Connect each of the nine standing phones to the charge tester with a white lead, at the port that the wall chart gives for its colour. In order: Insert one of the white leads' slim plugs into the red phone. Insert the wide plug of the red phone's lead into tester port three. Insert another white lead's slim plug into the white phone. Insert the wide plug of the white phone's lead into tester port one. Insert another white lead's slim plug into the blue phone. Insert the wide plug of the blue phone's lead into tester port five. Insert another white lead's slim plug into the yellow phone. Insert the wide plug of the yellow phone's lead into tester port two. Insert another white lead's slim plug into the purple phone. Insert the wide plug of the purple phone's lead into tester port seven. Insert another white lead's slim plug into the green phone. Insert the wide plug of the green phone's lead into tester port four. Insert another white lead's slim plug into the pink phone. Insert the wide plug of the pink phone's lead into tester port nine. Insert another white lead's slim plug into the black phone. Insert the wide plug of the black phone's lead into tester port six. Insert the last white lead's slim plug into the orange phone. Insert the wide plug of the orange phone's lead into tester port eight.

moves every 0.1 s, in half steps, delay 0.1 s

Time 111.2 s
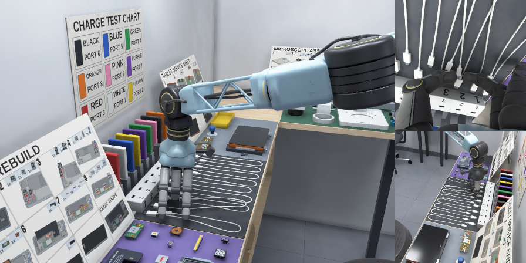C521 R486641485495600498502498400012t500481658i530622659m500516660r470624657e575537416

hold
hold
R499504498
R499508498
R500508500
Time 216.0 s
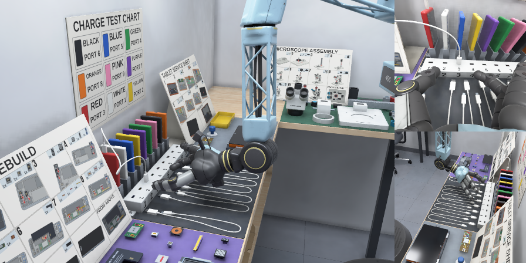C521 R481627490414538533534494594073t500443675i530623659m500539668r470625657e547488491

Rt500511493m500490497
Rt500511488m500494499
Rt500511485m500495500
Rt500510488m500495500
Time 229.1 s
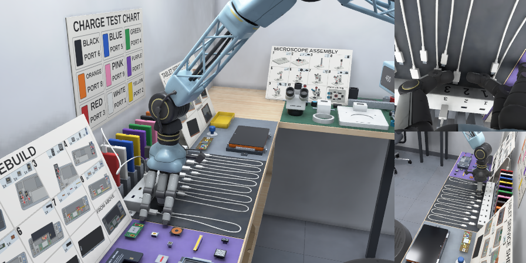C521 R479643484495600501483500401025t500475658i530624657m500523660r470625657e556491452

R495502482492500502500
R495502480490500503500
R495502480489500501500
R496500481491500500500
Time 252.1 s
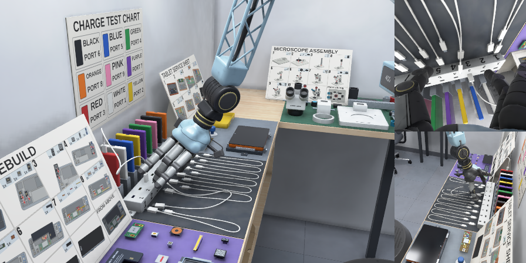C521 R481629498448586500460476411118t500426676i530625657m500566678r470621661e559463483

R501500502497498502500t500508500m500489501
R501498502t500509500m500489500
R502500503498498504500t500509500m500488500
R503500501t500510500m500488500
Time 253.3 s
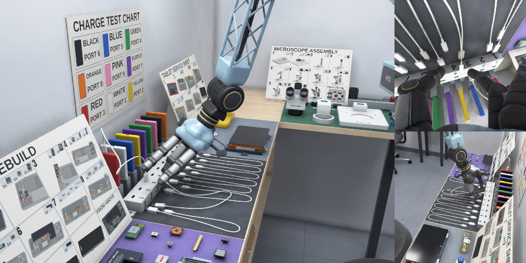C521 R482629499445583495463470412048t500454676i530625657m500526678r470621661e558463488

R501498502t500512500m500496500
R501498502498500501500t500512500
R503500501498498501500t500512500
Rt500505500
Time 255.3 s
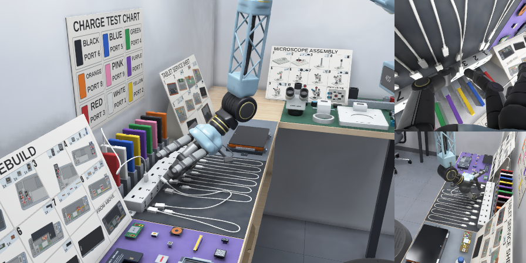C521 R485632501431565468484443419017t500479676i530624657m500519678r470624657e553473514

hold
R500500500498498504500
hold
hold
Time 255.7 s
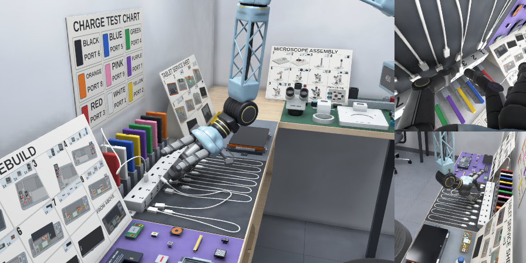C521 R485632502429559462490438423017t500479676i530624657m500519678r470625657e552477520

R501500502
hold
R499502498500502500500
R489506493504508500500
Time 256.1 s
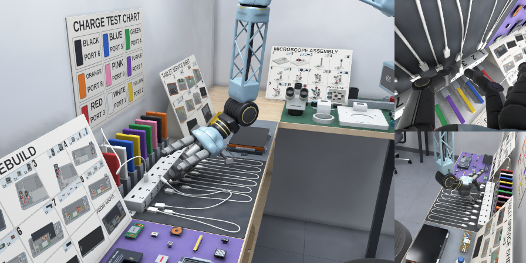C521 R485632502429559462490438422017t500479676i530624657m500519678r470625657e552478520

R480510486506512499500
R479514487506510499500
R482514492503504501500
R486512496
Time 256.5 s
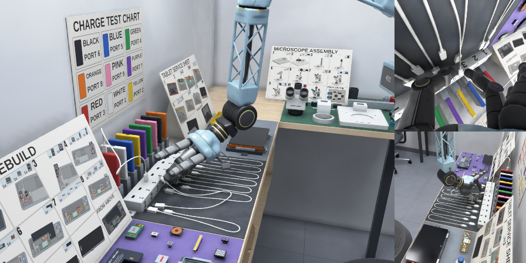C521 R482634500427560468485440421017t500479676i530624657m500519678r470625657e550479515

R490508494
R494504494
hold
hold
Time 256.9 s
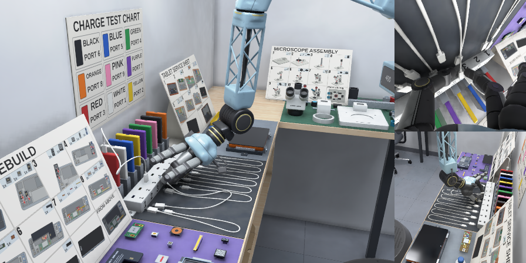C521 R479636499427560469485440421017t500479676i530624657m500519678r470625657e549481514

R498498501t500502500m500499500
Rt500505500m500496500
hold
R498500501t500505500m500496500
Rt500501500m500499500
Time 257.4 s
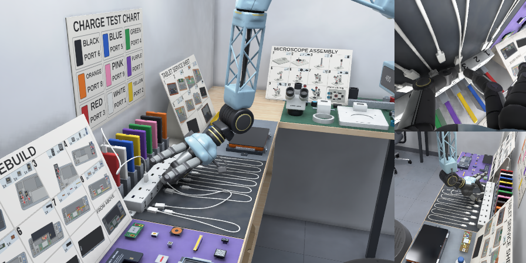C521 R479636499427560469485440421012t500482676i530624657m500517678r470625657e550481514

Rt500509496i500497503m500485494r500497503
Rt500517492i500494505m500472486r500493506
R498498501t500524488i500493506m500463479r500493506
Rt500521490i500492506m500467483r500492506
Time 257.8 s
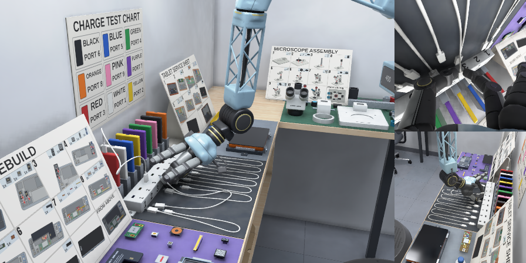C521 R479636499427560469485440421008t500484675i530622659m500515677r470623659e550481514

Rt500516493i500492506m500475488r500492506
R500494500t500510496i500492506m500483493r500492506
R502488499t500508497i500492505r500492505
R506478499i500492505m500487494r500492505
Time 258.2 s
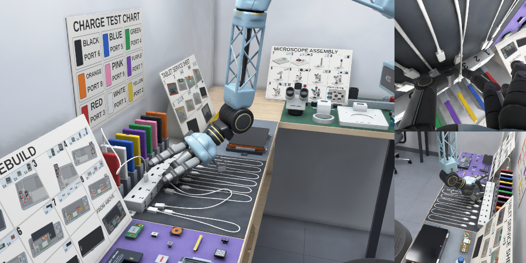C521 R479636499427560469485440421001t500487674i530613666m500511676r470613667e550480514

R510470497i500492505r500492505
R513462495t500507497i500492505m500486494r500492505
R516460496i500492504r500493504
R510472497i500493504
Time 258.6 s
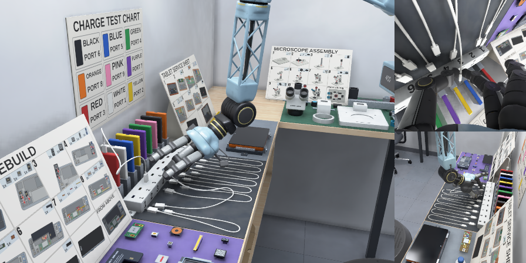C521 R481630499427560469485440421001t500487674i530603672m500512677r470603672e552475513

hold
Rt500507498i500496502r500498501
hold
hold
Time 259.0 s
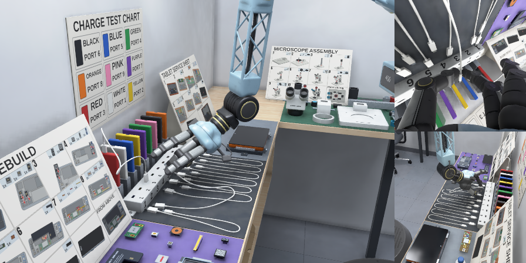C521 R482626498427560469485440421001t500487674i530597676m500512677r470599675e554471513

hold
R503488498493516492500
R507478496486532487500
R508472493482538485500t500509496m500483492r500499500
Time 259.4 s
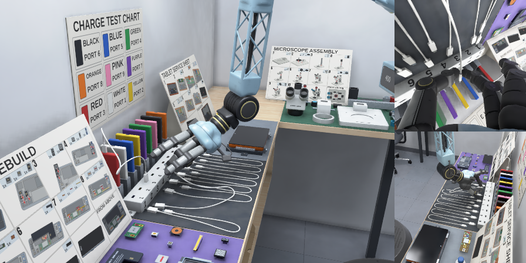C521 R483626498426561471480439423001t500487674i530595676m500512677r470598675e554470513

R506474494482538485500t500511495m500479490
R503474494481538488500t500514494m500476488r500499500
R504474491481538490500t500516493m500472485r500498501
R501474490481538490500t500518492m500469483
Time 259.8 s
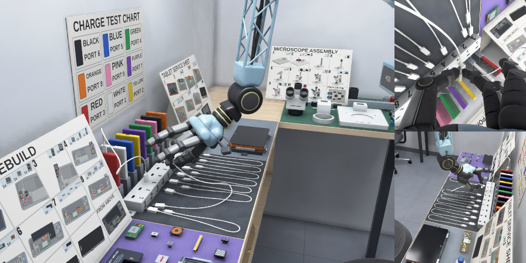C521 R484620497426565483454433442001t500488674i530595676m500511677r470597676e559462510

R500474491481540490500t500520490m500466480
R499474489480540493500
R499474489479538496500
R497476490480538497500
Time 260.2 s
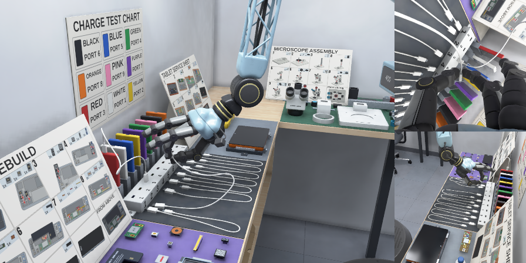C521 R484615495427568494436429469000t500488674i530595676m500511677r470595676e563455505

R494476490478538498500
R493476488477538499500
R494476490478538501500
R493476488479538503500
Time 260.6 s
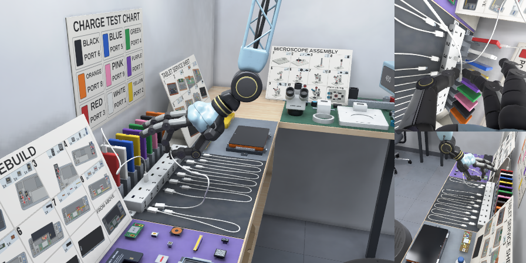C521 R483609493428569503431428501000t500488674i530595676m500511677r470595677e566451502

R489476485478536506500
R489478488479536507500
R488478491477536508500
R486478487476536511500
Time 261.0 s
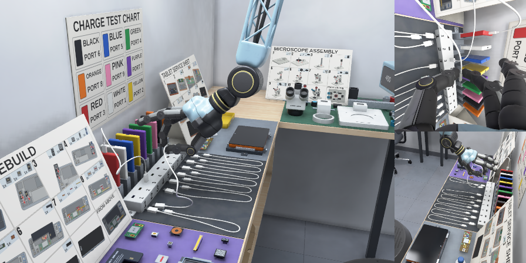C521 R481604491427568511438428531000t500488674i530595676m500511677r470595677e568449498

R483480487477536513500
R484482488476534514500
R486482487477532516500
R483482491476532518500
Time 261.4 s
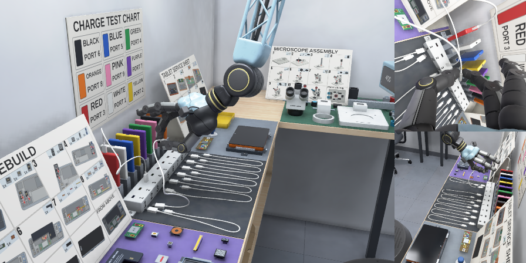C521 R478600488426564518456432559000t500488674i530595676m500511677r470595677e568449497

R480484486475530521500
R480486488476530523500
R482488489477528524500
R481490490476526527500
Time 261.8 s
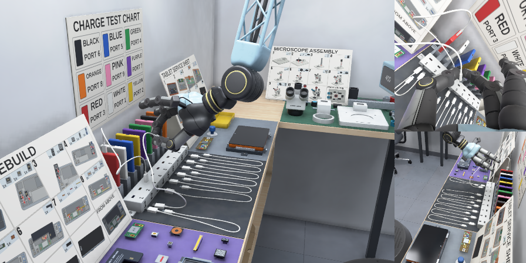C521 R474596486422557525482441578000t500488674i530595676m500511677r470595677e566451497

R479490491476522530500
R478492494476520530500
R479494496477518532500
R479496496476516534500
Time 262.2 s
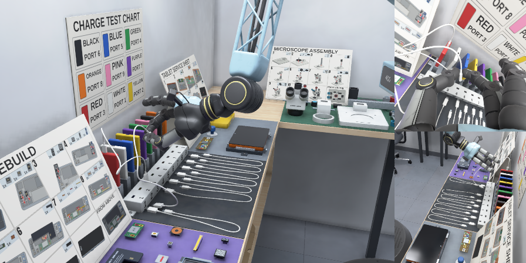C521 R469594484416546530508455589000t500488674i530595676m500511677r470595677e561457499

R479498496477514536500
R480500497477512536500
R481504499475508537500
R480504502476504539500
